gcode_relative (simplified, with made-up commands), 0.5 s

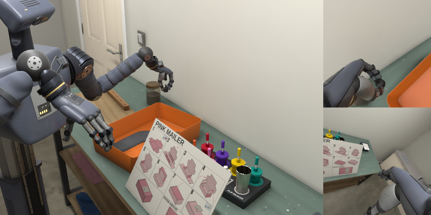R 459 -200 1321, 0 0 -100, 97 26 0, 96, tips 15 -12 123, 21 106 124, 4 106 125, -13 107 122, -28 104 102. L 213 700 1071, -1 0 -100, -46 -89 0, 18, tips 15 -30 124, 24 -63 126, 6 -63 125, -10 -43 56, -22 -42 51. Base. Camera 982 -782 1783, -42 79 -44, 89 46 -2

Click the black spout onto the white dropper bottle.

T2 G91 G1 X111.2 Y-47.7 Z-0.1 A0.1 B-0.1 C-13.4 S3.8
